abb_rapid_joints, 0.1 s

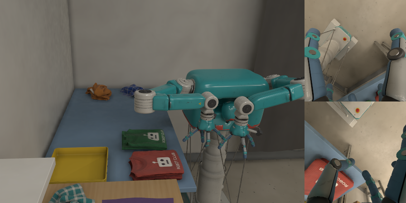R joints 79 68 -63 143 96 -89 93, 290 -215 120, 1 0 -100, 100 -2 1, 27, tips 0 -10 123, 98 0 107, 0 30 123, -98 0 106. L joints 112 16 -88 92 -72 74 94, 348 -74 116, 0 1 -100, 100 -3 0, 126, tips 0 84 117, 84 0 117, 0 -84 117, -84 0 117. Torso joints 354. Base. Camera 1345 -695 786, -90 19 -38, 19 98 4
T_ROB_R: MoveAbsJ [79.1,68.5,-62.8,143.1,96.5,-89.4,93.2], vmax, fine, tool0;
T_ROB_R: g_MoveTo 26.6;
T_ROB_R: Set_thumb [0.0,-10.3,123.0];
T_ROB_R: Set_index [97.8,0.0,106.5];
T_ROB_R: Set_middle [0.0,29.7,123.0];
T_ROB_R: Set_ring [-98.0,0.0,106.4];
T_ROB_L: MoveAbsJ [112.4,16.2,-88.2,92.4,-72.3,73.9,93.5], vmax, fine, tool0;
T_ROB_L: g_MoveTo 126.1;
T_ROB_L: Set_thumb [0.0,83.8,117.3];
T_ROB_L: Set_index [84.4,0.0,116.9];
T_ROB_L: Set_middle [0.0,-84.5,117.3];
T_ROB_L: Set_ring [-83.9,0.0,116.8];
Set_torso [354.1];
Set_base [0.0,0.0,0.0];

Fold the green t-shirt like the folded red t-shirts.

T_ROB_R: MoveAbsJ [79.1,68.8,-62.7,143.6,96.5,-89.3,93.4], vmax, fine, tool0;
T_ROB_R: g_MoveTo 26.2;
T_ROB_R: Set_index [97.9,0.0,106.4];
T_ROB_R: Set_middle [0.0,29.8,122.9];
T_ROB_R: Set_ring [-97.8,0.0,106.4];
T_ROB_L: MoveAbsJ [112.6,16.1,-88.2,92.5,-72.3,74.0,93.9], vmax, fine, tool0;
T_ROB_L: Set_thumb [0.0,82.9,117.7];
T_ROB_L: Set_index [84.8,0.0,116.6];
T_ROB_L: Set_middle [0.0,-83.8,117.3];
T_ROB_L: Set_ring [-83.6,0.0,117.0];
Set_base [5.5,1.3,-1.2];
